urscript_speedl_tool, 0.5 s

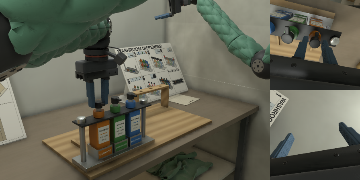R 99 -22 1392, -96 25 -9, -19 -88 -43, 110. L -104 248 745, 0 100 0, -74 0 -67, 34. Base. Camera 444, 0 28 96, 100 0 0

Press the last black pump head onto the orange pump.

speedl(in_tool([0.000, 0.000, 0.000, 0.00, 0.00, 0.00]), a=5) # right
rq_move(0) # right
speedl(in_tool([0.041, -0.002, -0.147, 0.00, 0.00, 0.00]), a=5) # left
rq_move(67) # left
set_base([0.000, 0.000, 0.000])
